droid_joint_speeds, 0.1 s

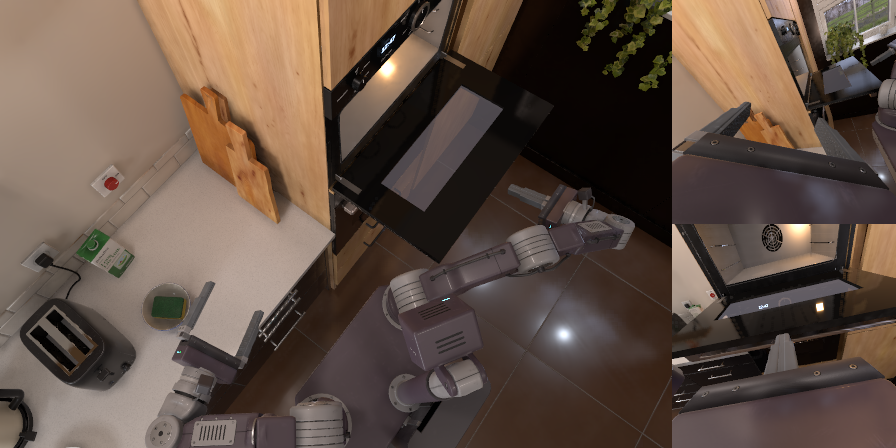R joints 126 54 60 55 111 -129, 13 -588 364, 94 0 -34, 1 -100 2, 0. L joints 40 -8 112 75 107 33, 332 103 596, 33 -93 -18, -77 -16 -62, 110. Torso joints 795. Camera 41 129 1554, 23 -28 -93, -79 -61 -1

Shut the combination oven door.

[0.00, 0.95, -0.73, 0.58, -0.05, 0.16, 1.00, 0.00, 0.00, 0.00, 0.00, 0.00, 0.00, 0.00, 0.000]
